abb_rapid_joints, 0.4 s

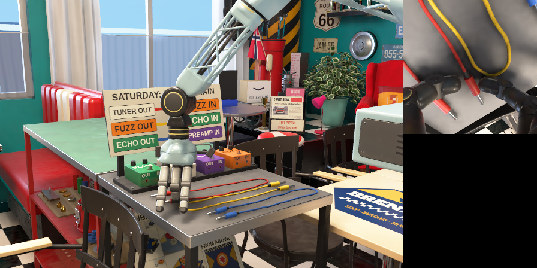R joints 9 65 29 89 -37 39 -102, 758 139 9, -7 5 -100, -73 68 9, 25, tips 0 -25 158, 30 125 157, 0 23 160, -30 125 157. Torso joints 672. Camera -167 787 436, 77 -61 -21, -62 -79 1
MoveAbsJ [9.5,65.1,28.6,88.7,-36.8,39.4,-101.6], vmax, fine, tool0;
g_MoveTo 24.5;
Set_thumb [0.0,-24.8,158.1];
Set_index [30.3,124.9,156.8];
Set_middle [0.0,23.1,160.1];
Set_ring [-30.3,124.9,156.8];
Set_torso [672.4];

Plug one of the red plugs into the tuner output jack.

MoveAbsJ [9.4,65.3,28.3,88.8,-37.0,38.8,-101.5], vmax, fine, tool0;
g_MoveTo 22.3;
Set_thumb [0.0,-22.5,157.6];
Set_index [30.3,124.8,157.2];
Set_middle [0.0,21.1,160.1];
Set_ring [-30.3,124.8,157.2];
